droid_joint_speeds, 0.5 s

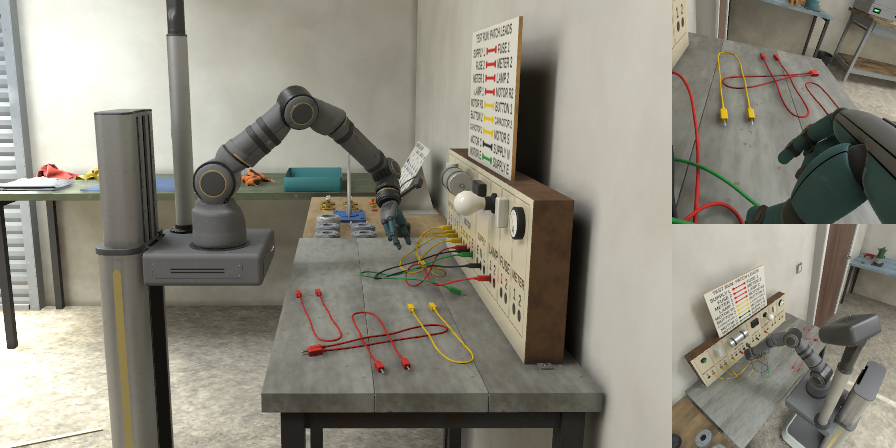R joints 1 42 27 94 118 -81 0, 513 2 107, 42 -25 -87, -49 -87 2, 28, tips 13 11 104, 13 67 105, 5 36 63. Torso joints 562. Base. Camera 372 -1631 499, -1 98 -21, 100 1 0

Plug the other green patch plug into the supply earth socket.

[0.03, 0.15, 0.02, 0.03, 0.20, 0.04, 0.10, 0.65, 0.000, 0.000, 0.000, 0.000, 0.000, 0.000, 0.000, 0.000, 0.000, 0.000, 0.000, 0.000, 0.000]
